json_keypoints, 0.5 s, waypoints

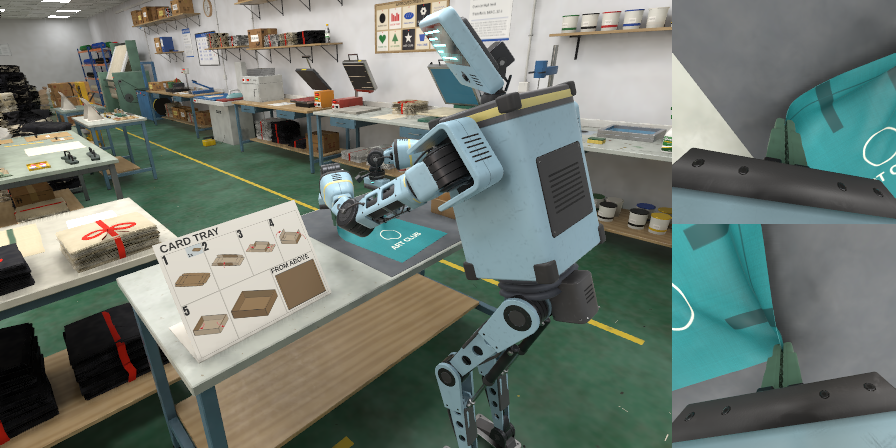R 615 -80 856, -2 0 -100, 100 -3 -2, 2. L 605 156 856, 8 -12 -99, -68 -74 4, 2. Base. Camera -525 1073 1474, 71 -58 -40, -64 -76 -5
{"right": {"points": [617.7, -80.7, 976.3, 603.9, -80.0, 856.6, 625.6, -80.5, 856.1]}, "left": {"points": [595.7, 170.9, 975.2, 597.4, 148.1, 856.9, 612.1, 164.1, 856.0]}, "base": [0.0, 0.0, 0.000]}

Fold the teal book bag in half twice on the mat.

{"right": {"points": [545.3, -100.9, 1005.7, 563.4, -88.1, 887.4, 582.8, -88.0, 892.0]}, "left": {"points": [520.9, 199.1, 997.7, 548.3, 155.4, 888.8, 568.9, 165.2, 892.5]}, "base": [0.1, 0.1, 0.000]}
